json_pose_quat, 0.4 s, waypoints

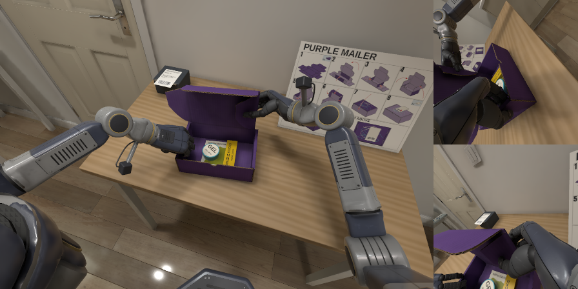R 582 26 950, -13 86 -50, 99 12 -4, 18, tips 14 32 123, 21 64 125, 4 67 125, -13 66 121, -27 65 109. L 469 209 840, 39 2 -92, -11 99 -3, 4, tips 15 -37 124, 22 -55 124, 4 -57 125, -12 -59 121, -28 -53 109. Base. Head 12 52. Camera 105 16 1386, 60 13 -79, 21 -98 0
{"right": {"position": [0.582, 0.026, 0.950], "rotation": [0.384, -0.580, -0.644, -0.318], "gripper": 0.018, "thumb": [0.014, 0.032, 0.123], "index": [0.021, 0.064, 0.125], "middle": [0.004, 0.067, 0.125], "ring": [-0.013, 0.066, 0.121], "little": [-0.027, 0.065, 0.109]}, "left": {"position": [0.469, 0.209, 0.840], "rotation": [0.198, -0.057, 0.979, -0.002], "gripper": 0.004, "thumb": [0.015, -0.037, 0.124], "index": [0.022, -0.055, 0.124], "middle": [0.004, -0.057, 0.125], "ring": [-0.012, -0.059, 0.121], "little": [-0.028, -0.053, 0.109]}, "base": [0.000, 0.000, 0.000], "head": [0.210, 0.906]}

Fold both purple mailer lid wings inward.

{"right": {"position": [0.584, 0.027, 0.949], "rotation": [0.384, -0.581, -0.643, -0.318], "gripper": 0.001, "thumb": [0.016, 0.043, 0.120], "index": [0.021, 0.055, 0.123], "middle": [0.004, 0.061, 0.123], "ring": [-0.013, 0.065, 0.121], "little": [-0.027, 0.062, 0.109]}, "left": {"position": [0.468, 0.208, 0.832], "rotation": [0.191, -0.056, 0.980, -0.002], "gripper": 0.000, "thumb": [0.020, -0.073, 0.105], "index": [0.019, -0.037, 0.116], "middle": [0.005, -0.046, 0.120], "ring": [-0.012, -0.056, 0.120], "little": [-0.027, -0.053, 0.108]}, "head": [0.203, 0.904]}
